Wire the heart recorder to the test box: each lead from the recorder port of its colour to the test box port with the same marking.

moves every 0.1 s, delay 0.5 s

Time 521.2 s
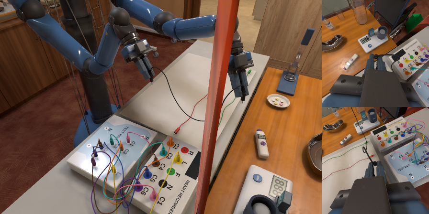C541 R481606404541574447420501440012e419626463 L552604365515575435402504482012e504581473

B509495453
B507496462
L501499502 B505497472
R501499502 B503498483
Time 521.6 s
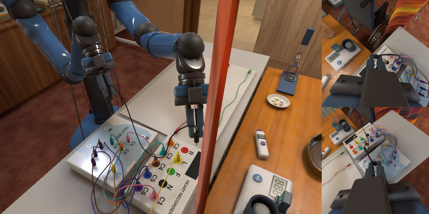C541 R454606385531574440411501455012e400626453 L517604334504575433400504500012e486581445

hold
hold
hold
hold
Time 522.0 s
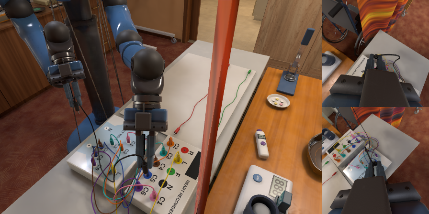C541 R434606375523574437406501466012e389626449 L490604317496575433401505512012e473581431

hold
hold
R500502501 L500502501
R501506502501500501500 L502506502501500500500
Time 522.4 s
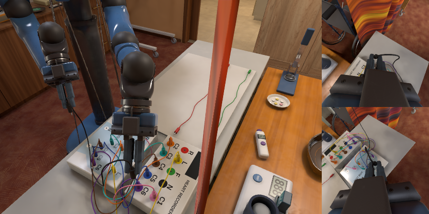C541 R433606375523574436406501467012e388627449 L489604316495574433401504513012e472581430

R503518504504500502500 L504518504502500500500
R506530507506499502500 L506530507504500501500
R510535512507499503500 L510537511505500501500
R513533518506500503500 L514534516504500501500
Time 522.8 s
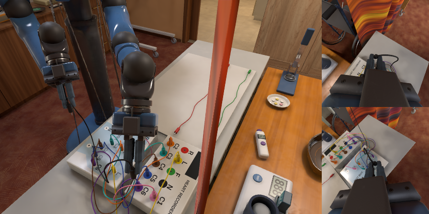C541 R433607375522574437405501467012e388627449 L488604316495575434401504513012e472582430

R517525527504500502500 L518525522504501501500
R520515533 L520515527503501501500
R520510535501500500500 L520509531503501501500
R518510534 L518510532
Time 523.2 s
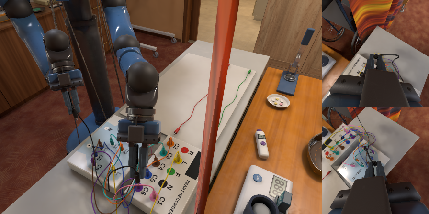C541 R435618378520579443406500467012e388630452 L491616319494578437401503513012e473587431

R514513526 L513513525502500500500
R509518517 L508518517
R504519508 L503519508501501500500
R501517503 L501517502
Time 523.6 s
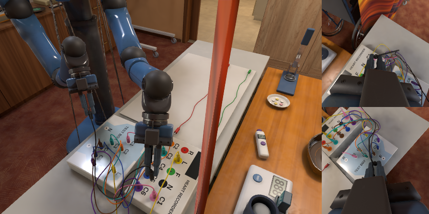C541 R445627393519582446406500467012e390635461 L501624332492581442401501514012e478601436

R500511500 L500511500
R499505500 L500505500
R499501500
hold
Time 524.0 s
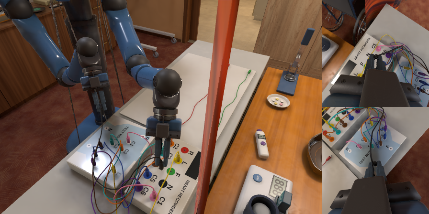C541 R448635399519582446406500467012e390639467 L504632338492582443401500515012e480611441

hold
hold
hold
R500502501 L499502501
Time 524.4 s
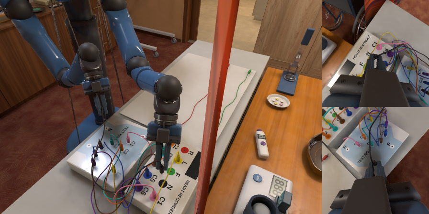C541 R448637399519582446406500467012e389641468 L504635338492582443401500515012e480612442

R499505501 L499505500
R499510500 L498510500500499501500
R499514500 L498515500
R499516500499499500500 L498517500
R499515500 L499515500
R500510500 L500512500
R500506501 L502508500
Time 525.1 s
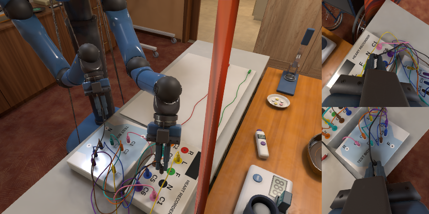C541 R448639399519582446406500467012e388642469 L504636338492582443401500515012e480613442

R500504501 L504504499
R500504500 L504502498
R500505500 L503503498
R499507500 L501505500
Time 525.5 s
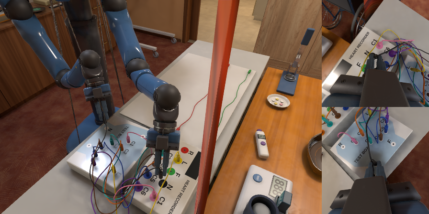C541 R447646399519582446406499466012e385645471 L503643338491582443401499514012e479616443

R499508500 L500506500
R500507501 L500506500
R500506501 L500506501
R500506500 L500506500
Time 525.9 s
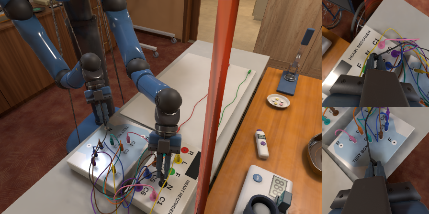C541 R448648399519582446406500466012e384645472 L504646337491582443401500514012e480614443

L500506500
hold
hold
R500508500 L500508500
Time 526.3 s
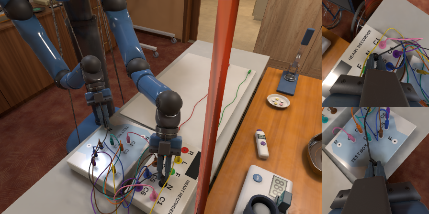C541 R447650399520581445406500466012e383646473 L504647337492581443401500514012e480615443

R500513500 L500512501
R500516500 L500516501
R500519500503500501500 L500519500
R500519500 L500521500
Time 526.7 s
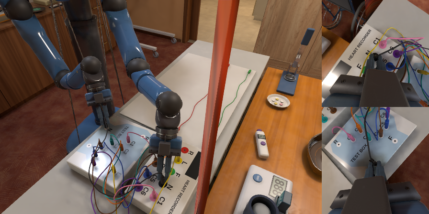C541 R447650399520581445406500466012e383646473 L505648337492581442401500514012e480615443

R500520500 L500523500
hold
L500518500
R500513500 L500514500
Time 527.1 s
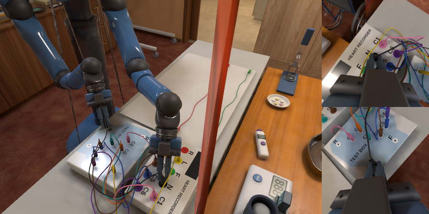C541 R447652399521580443406500466012e382647474 L504649337492580441401501514012e479616444

R500509500 L500509500
R501504500 L500505500
R500501500 L500501501
R500498500 L500499501
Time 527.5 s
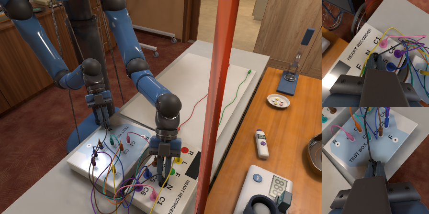C541 R447652399521579442406501466012e381648474 L505650337492580440401501514012e479617444

R500497501 L499497501
hold
R500497501
hold
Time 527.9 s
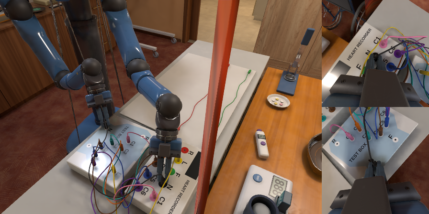C541 R447652399520581445406500466012e383647473 L505650337492581442401500514012e479616444

hold
R500499501500500500500 L500498501
hold
hold
